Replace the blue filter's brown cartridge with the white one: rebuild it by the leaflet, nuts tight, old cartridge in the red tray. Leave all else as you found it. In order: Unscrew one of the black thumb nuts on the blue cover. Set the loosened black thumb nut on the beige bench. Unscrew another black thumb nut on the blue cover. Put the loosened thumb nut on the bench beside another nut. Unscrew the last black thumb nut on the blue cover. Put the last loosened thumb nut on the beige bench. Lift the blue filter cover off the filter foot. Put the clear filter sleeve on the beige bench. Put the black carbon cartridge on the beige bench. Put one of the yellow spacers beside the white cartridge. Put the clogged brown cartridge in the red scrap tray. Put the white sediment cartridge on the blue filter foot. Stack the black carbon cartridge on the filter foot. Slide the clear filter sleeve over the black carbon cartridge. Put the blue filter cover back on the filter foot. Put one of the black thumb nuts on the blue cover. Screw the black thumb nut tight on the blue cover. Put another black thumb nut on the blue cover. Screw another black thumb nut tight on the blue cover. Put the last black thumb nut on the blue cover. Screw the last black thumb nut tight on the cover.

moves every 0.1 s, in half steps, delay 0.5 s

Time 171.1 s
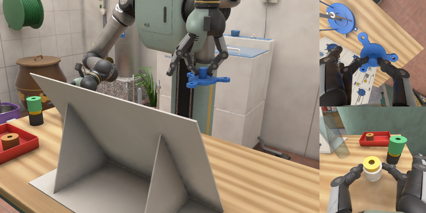C521 R421593498459534415410500543038t500471644i523592637m500526646r477591639e416584629 L527545435500600500599500489015t500518644i523423645m500485646r477419644e583456484

R558440445501460497500e481468428
R562440447502460499500t500516495i500497501m500475491e483462420
R570444457502460499500i500497501e487462423
R578450463500460500500e491462427
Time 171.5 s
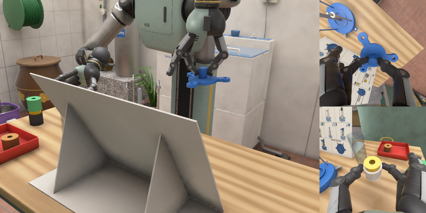C521 R432578486481534408402499520038t500471644i523584642m500527646r477588641e410578623 L527545435500600500599500489015t500518644i523423645m500485646r477419644e583456484

R584456474500460500500
R591458482500460500500
R594460484501462497500
R593460483502462499500
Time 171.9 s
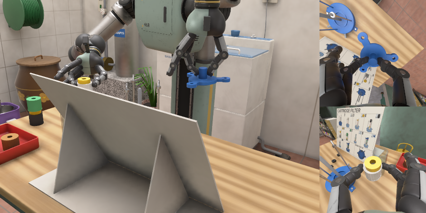C521 R446566474508534406400499492039t500471644i523579645m500527646r477587641e406571608 L527545435500600500599500489015t500518644i523423645m500485646r477419644e583456484

R585464485500464500500
R572470490500470500500e514466447
R549478493500480500500
R530484497500488500500
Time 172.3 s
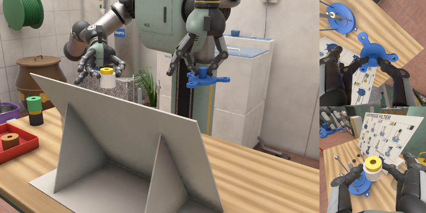C521 R465557468534534413407500463039t500471644i523577645m500527646r477587641e405564594 L527545435500600500599500489015t500518644i523423645m500485646r477419644e583456484

R514492501
R504496503499498498500
hold
hold
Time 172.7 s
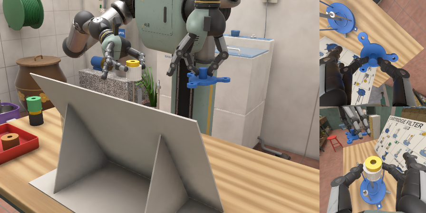C521 R483550465554535424419500442039t500471644i523577645m500527646r477587641e409558580 L527545435500600500599500489015t500518644i523423645m500485646r477419644e583456484

hold
hold
hold
R500502504
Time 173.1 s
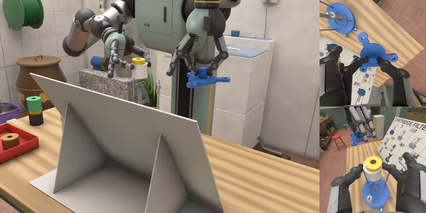C521 R486549464558534426421500439039t500471644i523577645m500527646r477587641e410556577 L527545435500600500599500489015t500518644i523423645m500485646r477419644e583456484

R500506504498500501500
R500514504
R500522504
R500530504
R500532504
R499530503
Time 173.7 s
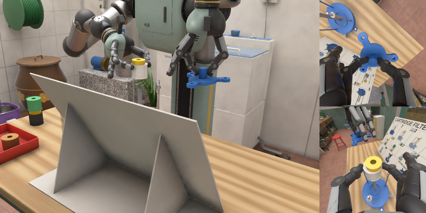C521 R486549464558534426421500439039t500471644i523577645m500527646r477587641e410556577 L527545435500600500599500489015t500518644i523423645m500485646r477419644e583456484

R501530502
R502532503
R503534505
R501534506e500510509
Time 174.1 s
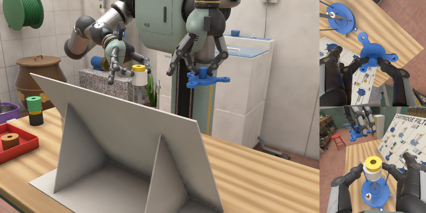C521 R486555465557534426421500439039t500471644i523577645m500527646r477587641e411559579 L527545435500600500599500489015t500518644i523423645m500485646r477419644e583456484

R500532504e500508509
R499532503e505512509
R499536503
R498550501
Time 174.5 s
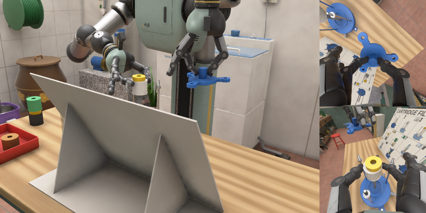C521 R486562465558534426421500439039t500471644i523577645m500527646r477587641e412563581 L527545435500600500599500489015t500518644i523423645m500485646r477419644e583456484

R498562501
R499570503
R499572503
R500558504
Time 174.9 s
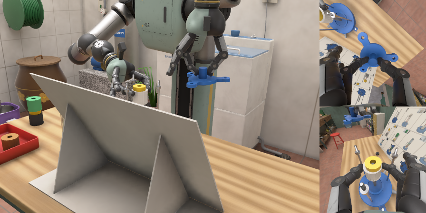C521 R486570465558534426421500439039t500471644i523577645m500527646r477587641e412566584 L527545435500600500599500489015t500518644i523423645m500485646r477419644e583456484

R500544504
R499526503
R501512502501500502500e498498497
R501504502e495494496
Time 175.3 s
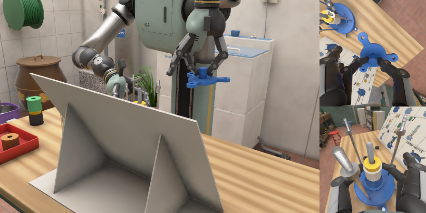C521 R486584465558534426421500439039t500471644i523577645m500527646r477587641e415571587 L527545435500600500599500489015t500518644i523423645m500485646r477419644e583456484

hold
R499500503
Rt500516496m500474491
Rt500512497m500480493
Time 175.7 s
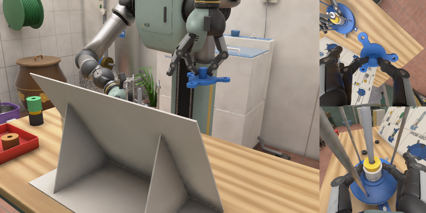C521 R485593465557534425421500439039t500471644i523577645m500527646r477587641e418575590 L527545435500600500599500489015t500518644i523423645m500485646r477419644e583456484

R499500503500498500500t500504499m500493498
R499500503500496500500t500499500m500501500
hold
Rt500499500
Rm500501500
Rt500497500m500502500
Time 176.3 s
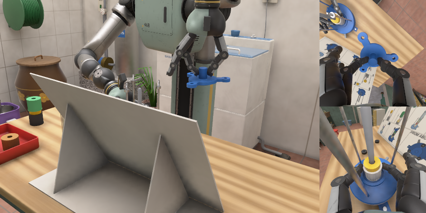C521 R486593465557534426421499439039t500471645i523577645m500527646r477587641e417574589 L527545435500600500599500489015t500518644i523423645m500485646r477419644e583456484

R496498509t500493500i500508496m500508500r500505497
R489498517t500491500i500514492m500508500r500508494
R480496530t500494500i500514492m500506500r500508494
R470496542t500497500i500513492r500508494
R462498551i500510494r500509493
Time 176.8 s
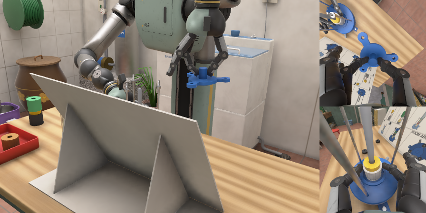C521 R486593465559534427422500437043t500468645i523577645m500529646r477587641e417574589 L527545435500600500599500489015t500518644i523423645m500485646r477419644e583456484

R456498557i500508494r500507494
R452496558i500507494e466490558
R449494556
R436486549i500504496r500503497
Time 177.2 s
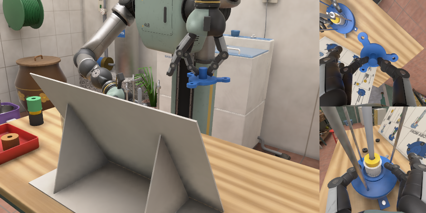C521 R483593468558535427422499438057t500462645i523588639m500536647r477593637e415574592 L527545435500600500599500489015t500518644i523423645m500485646r477419644e583456484

R424478544
R412468535
R402464529
R399462529i500504496e462454535
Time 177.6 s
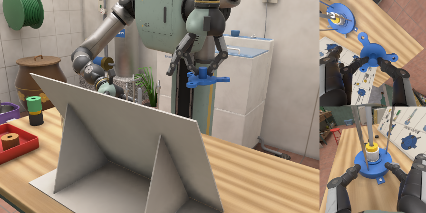C521 R474593479558534426422499438058t500461645i523598633m500537646r477600631e409574605 L527545435500600500599500489015t500518644i523423645m500485646r477419644e583456484

R398460527
R398460527500500500500
R399462529
R397460530i500504496
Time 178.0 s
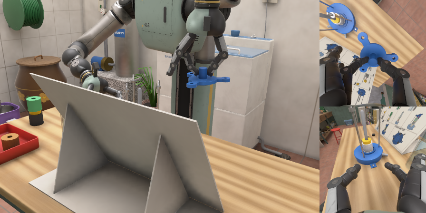C521 R458589488558534426422499438058t500461645i523598633m500537646r477600632e402569616 L527545435500600500599500489015t500518644i523423645m500485646r477419644e583456484

R399462529
R398466527500502500500
R398472527
R409494525i500504497e485464502
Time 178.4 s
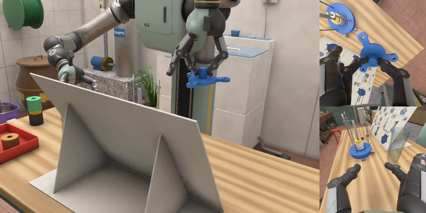C521 R436581494558535427422499438058t500461645i523598634m500537646r477600632e394559623 L527545435500600500599500489015t500518644i523423645m500485646r477419644e583456484

R419520522e488472495
R428552519
R436574520i500504496
R445580517
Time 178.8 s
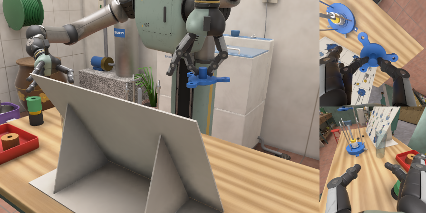C521 R413573500558534426421499438058t500461645i523597634m500537646r477600632e390551628 L527545435500600500599500489015t500518644i523423645m500485646r477419644e583456484

R453576515i500504497
R465556510
R477534508
R490514506i500501499
